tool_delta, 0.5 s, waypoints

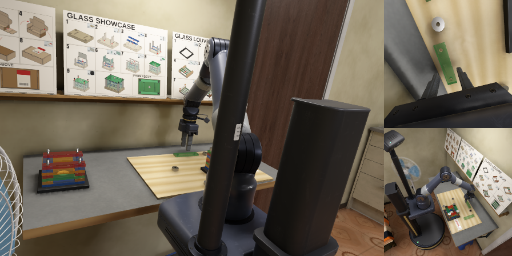R 25 405 1178, -1 100 0, 46 0 -89, 44. Base. Camera 463, 3 26 97, 99 -14 0

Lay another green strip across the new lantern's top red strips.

R512496506500501500500 B500500499
